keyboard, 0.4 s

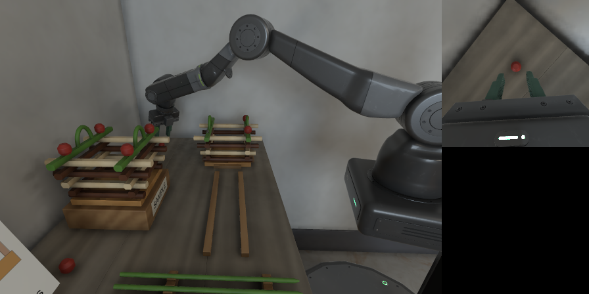R -251 330 885, -25 93 27, 74 0 67, 42. Base. Camera 397, -1 40 92, 100 1 0

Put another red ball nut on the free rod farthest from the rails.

> a2 f7 w2
